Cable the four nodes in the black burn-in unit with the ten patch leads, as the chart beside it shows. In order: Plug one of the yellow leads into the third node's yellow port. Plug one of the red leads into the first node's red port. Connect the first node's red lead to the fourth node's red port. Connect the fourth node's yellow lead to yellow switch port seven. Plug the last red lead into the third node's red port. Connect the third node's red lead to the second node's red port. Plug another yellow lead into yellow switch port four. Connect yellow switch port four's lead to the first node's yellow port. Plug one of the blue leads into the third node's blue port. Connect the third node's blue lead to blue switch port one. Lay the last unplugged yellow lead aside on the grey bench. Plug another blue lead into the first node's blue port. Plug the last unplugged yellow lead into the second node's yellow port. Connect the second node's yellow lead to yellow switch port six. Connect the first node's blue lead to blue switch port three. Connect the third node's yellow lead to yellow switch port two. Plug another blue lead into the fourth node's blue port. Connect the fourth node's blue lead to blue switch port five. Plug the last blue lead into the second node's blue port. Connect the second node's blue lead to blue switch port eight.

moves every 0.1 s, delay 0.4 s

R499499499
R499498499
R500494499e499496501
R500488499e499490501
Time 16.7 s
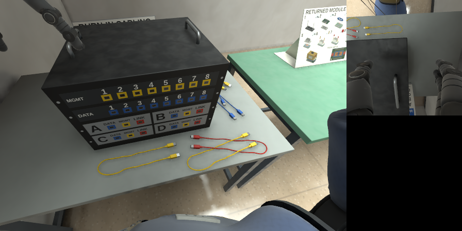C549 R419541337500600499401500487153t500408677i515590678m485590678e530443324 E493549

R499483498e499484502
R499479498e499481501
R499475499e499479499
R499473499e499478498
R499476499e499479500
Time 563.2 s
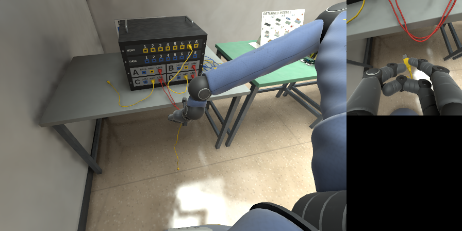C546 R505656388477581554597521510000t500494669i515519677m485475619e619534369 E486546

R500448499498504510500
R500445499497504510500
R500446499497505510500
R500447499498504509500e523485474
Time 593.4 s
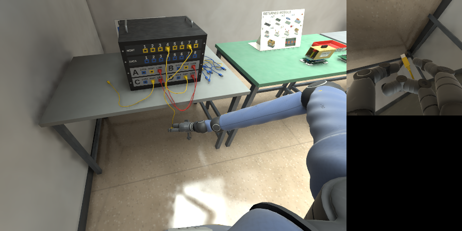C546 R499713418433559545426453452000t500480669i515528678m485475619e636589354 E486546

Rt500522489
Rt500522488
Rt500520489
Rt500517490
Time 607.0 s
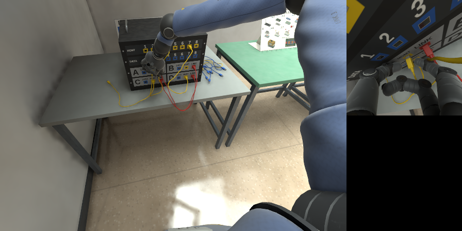C546 R463621453464580548582552476001t500481673i515534678m485475619e591514375 E486546

Ri500496500
Ri500495499
Ri500495499
Ri500495498
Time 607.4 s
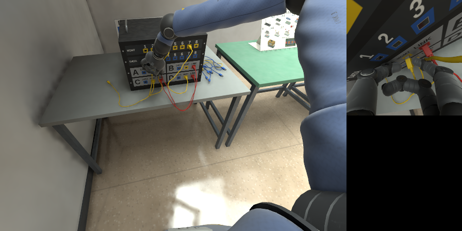C546 R464621452464580548582552476000t500483670i515528678m485475619e591514375 E486546

R499499498502501499500
R499500497505504496500
R498500496508506494500i500497499
R497501495509507493500i500499500
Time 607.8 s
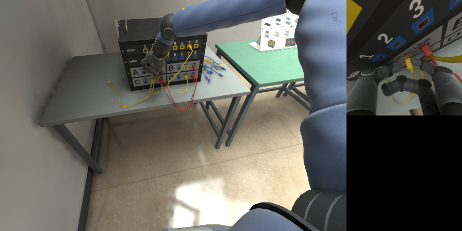C546 R464621452464580548582552476000t500485669i515527678m485475619e591514375 E486546

R498501495510508493500i500502501
R499501495510508493500i500504502e466492504
R499502495510508492500i500505502
R499501495510507492500i500502500
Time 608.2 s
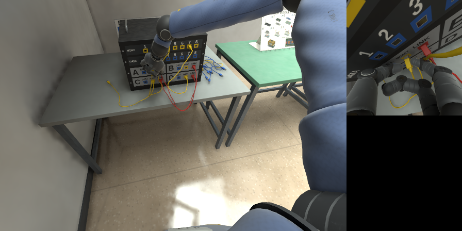C546 R464622452470578555583550475000t500485669i515524677m485475619e586512375 E486546

R498502495509507493500i500499499
R499501496509507493500
R499501496508506494500
hold
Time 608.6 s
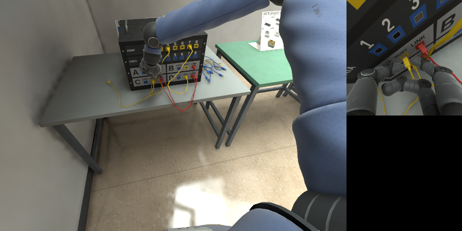C546 R464623451484572568585545473000t500485669i515527679m485475619e573508377 E486546

hold
hold
hold
hold
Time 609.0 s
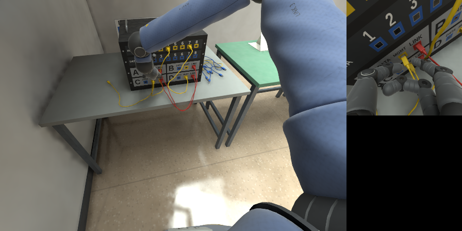C546 R465624450496564577586541471000t500485669i515527678m485475619e559507378 E486546

R498498499
R498498499
hold
hold
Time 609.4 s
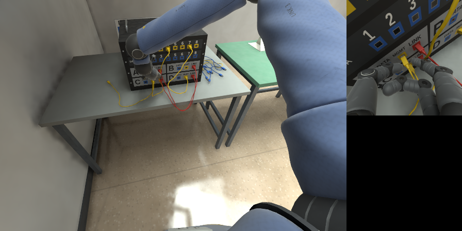C546 R465624450497563577587540470000t500485669i515527678m485475619e558507378 E486546

Rt500513498i500490500
Rt500516496i500481493
Ri500481493
Rt500513494i500482493
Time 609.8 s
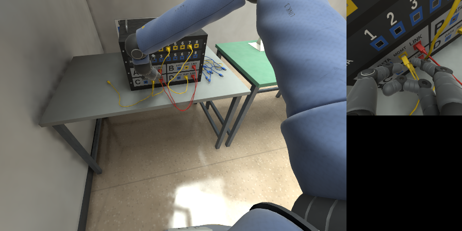C546 R465624450498563577587540470000t500485669i515527678m485475619e557507378 E486546

Rt500519490i500482493
Rt500521488
Rt500521488i500481492
Rt500521488
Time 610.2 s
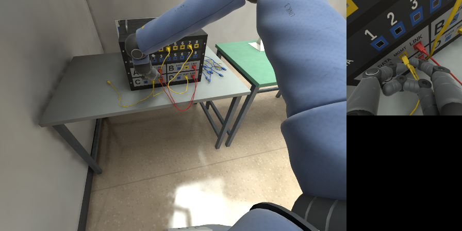C546 R464623450497563578587540470000t500494668i515521677m485475619e557507378 E486546

R501499498t500521488
hold
hold
hold
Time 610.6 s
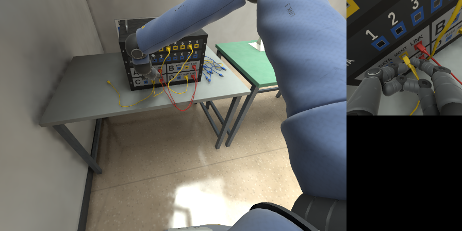C546 R464623450497563578587540471000t500497668i515524678m485475619e558507378 E486546

Rt500480507i500499500
Rt500487502i500501500
Rt500489501
Rt500489500i500503500
Rt500494499
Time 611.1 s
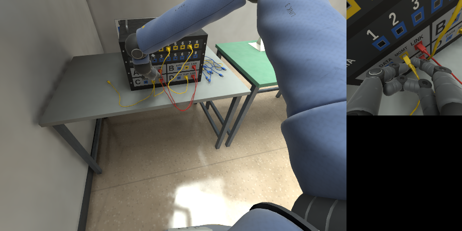C546 R464623450497563578587541471000t500499669i515525678m485476619e558507378 E486546

Rt500499498
Rt500504497
hold
hold
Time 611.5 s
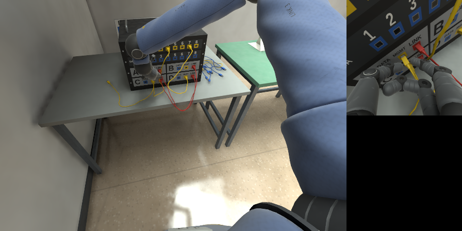C546 R465624450497563577587540470000t500485671i515526678m485475619e557507378 E486546

R500498497
R500498495
hold
hold
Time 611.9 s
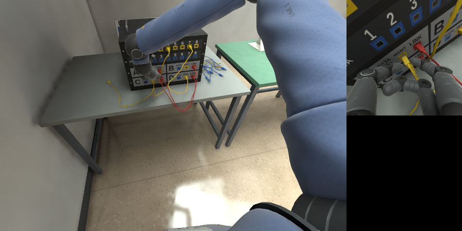C546 R465624450498563577587540470000t500484669i515527678m485475619e557507378 E486546

hold
Rt500510499i500492500
Rt500517496i500481493
Ri500481493
